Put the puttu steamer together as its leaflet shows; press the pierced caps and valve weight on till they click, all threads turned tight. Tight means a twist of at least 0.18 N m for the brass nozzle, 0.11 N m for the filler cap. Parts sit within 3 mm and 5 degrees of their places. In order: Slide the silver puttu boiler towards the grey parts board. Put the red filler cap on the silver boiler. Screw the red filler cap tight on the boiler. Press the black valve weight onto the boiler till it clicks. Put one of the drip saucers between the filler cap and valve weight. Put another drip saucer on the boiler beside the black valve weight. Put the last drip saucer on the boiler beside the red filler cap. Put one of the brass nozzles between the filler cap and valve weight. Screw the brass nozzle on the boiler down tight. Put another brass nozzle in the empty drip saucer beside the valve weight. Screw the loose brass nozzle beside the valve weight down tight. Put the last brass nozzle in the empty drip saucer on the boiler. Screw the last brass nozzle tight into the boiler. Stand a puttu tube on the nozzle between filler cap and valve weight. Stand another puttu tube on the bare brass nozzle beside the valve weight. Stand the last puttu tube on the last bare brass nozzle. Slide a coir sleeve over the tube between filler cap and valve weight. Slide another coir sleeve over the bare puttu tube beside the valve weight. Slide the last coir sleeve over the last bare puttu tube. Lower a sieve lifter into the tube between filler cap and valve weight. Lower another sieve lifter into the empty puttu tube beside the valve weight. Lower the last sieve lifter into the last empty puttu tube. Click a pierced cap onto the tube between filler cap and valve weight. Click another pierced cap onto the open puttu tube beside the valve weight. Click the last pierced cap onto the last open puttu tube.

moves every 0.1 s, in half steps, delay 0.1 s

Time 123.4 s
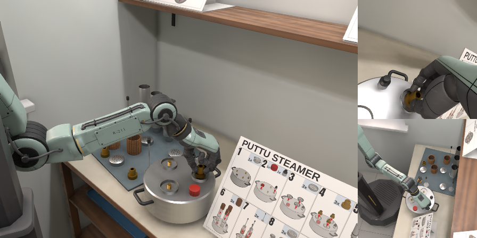C530 R522654444502600502599498517012t517541647i531572649m506572649r487551568e412611404

R501500503498560499500
R501500503500560500500
R500500504500562500500
R500500504499566502500
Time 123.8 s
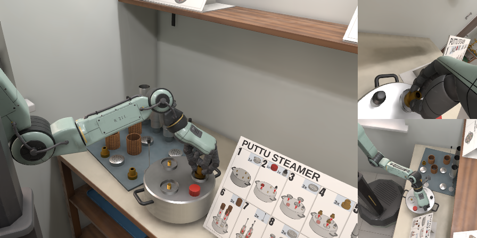C530 R522654445503600501596497471013t517541647i530572649m508572649r487552567e414610409

R501500503499570502500
R501500503500572500500
R501500503500576500500
R502500504499580502500t507530487i497483493
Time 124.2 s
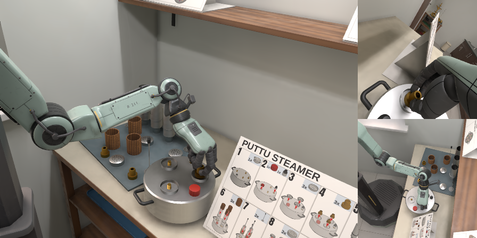C530 R522654445503600500567498426013t517541647i530572649m508572649r487552567e422604418

R501498503499558502500
R501498503499524502500
hold
hold
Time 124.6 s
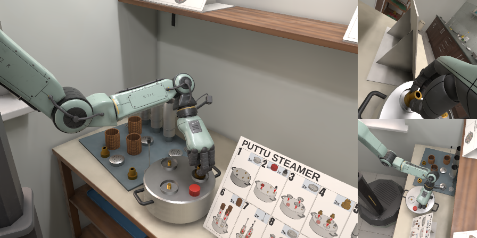C530 R523654445502600498539497408013t518541647i530573649m508572649r487552567e433597426

Rt504521493i498488496m500490496
R502498501502498501500t501505499i499497499m500497499
Rt500499500i500501500m500501500
R499498502500496500500
